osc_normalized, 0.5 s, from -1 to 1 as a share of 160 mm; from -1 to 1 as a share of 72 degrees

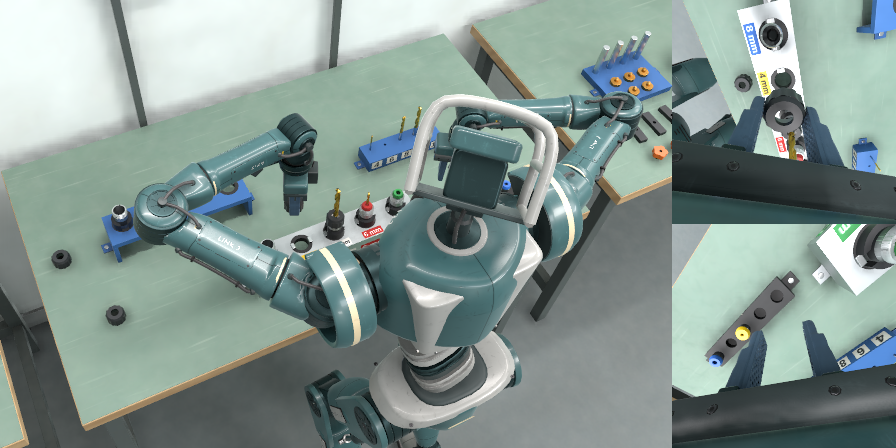R 334 -247 950, 0 1 -100, 52 85 1, 39. L 355 147 1043, 0 1 -100, 91 -41 -1, 40. Base. Camera -480 543 2307, 49 -29 -82, -44 -90 6

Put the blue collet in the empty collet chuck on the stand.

[-0.037, -0.654, -0.294, -0.002, 0.003, 0.014, 0.29, -0.011, -0.721, 0.139, -0.001, -0.003, -0.027, 0.43, 0.000, 0.000, 0.000]
